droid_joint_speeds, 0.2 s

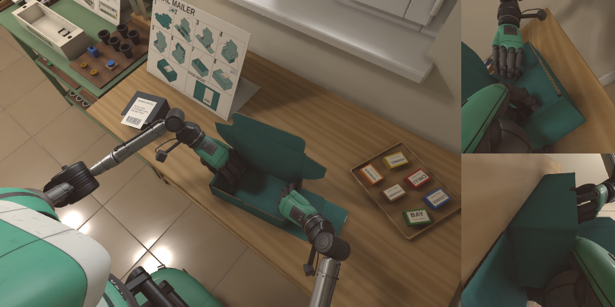R joints 31 30 -21 93 82 -59 -110, 585 -113 22, 69 28 -67, -29 95 10, 0, tips 14 40 124, 20 53 125, 3 54 125, -13 55 122, -28 56 110. L joints 38 31 -26 97 77 -79 -51, 504 96 36, 4 -16 -99, -15 97 -17, 47, tips 15 -24 124, 21 -86 125, 4 -86 126, -13 -82 122, -28 -73 109. Torso joints 204. Base. Camera 257 -258 870, 33 39 -86, 66 -75 -9

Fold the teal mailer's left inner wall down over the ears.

[0.00, 0.00, 0.00, 0.00, 0.00, 0.00, 0.00, 1.00, 0.000, 0.000, 0.000, 0.000, 0.000, 0.000, 0.000, 0.000, 0.000, 0.000, 0.000, 0.000, 0.000, 0.000, 0.000, -0.01, 0.01, 0.03, -0.05, 0.09, -0.03, -0.14, 0.54, 0.001, -0.013, 0.000, 0.000, 0.000, 0.000, 0.000, 0.000, 0.000, 0.000, 0.000, 0.000, 0.000, 0.000, 0.000, 0.000, 0.000, 0.000, 0.00]
